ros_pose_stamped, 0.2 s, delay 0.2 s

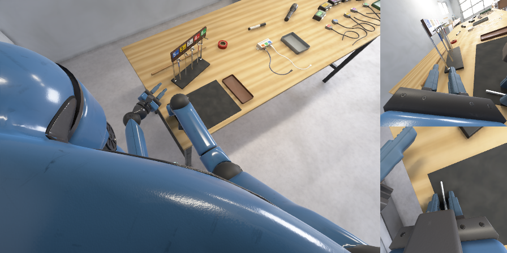R 443 270 17, 27 28 -92, 72 -70 0, 26. L 494 371 94, 99 -9 -11, -14 -78 -61, 26. Camera 85 25 772, 37 17 -91, 42 -91 0
right_pose: {position: {x: 0.4432, y: 0.2698, z: 0.0167}, orientation: {x: -0.903, y: -0.383, z: -0.182, w: 0.078}}
right_gripper: {position: 0.0264}
left_pose: {position: {x: 0.4942, y: 0.3714, z: 0.0936}, orientation: {x: -0.693, y: 0.274, z: -0.640, w: 0.185}}
left_gripper: {position: 0.0264}

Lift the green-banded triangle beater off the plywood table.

right_pose: {position: {x: 0.4434, y: 0.2696, z: 0.0152}, orientation: {x: -0.902, y: -0.383, z: -0.182, w: 0.078}}
right_gripper: {position: 0.0003}
left_pose: {position: {x: 0.4940, y: 0.3713, z: 0.0937}, orientation: {x: -0.693, y: 0.274, z: -0.640, w: 0.185}}
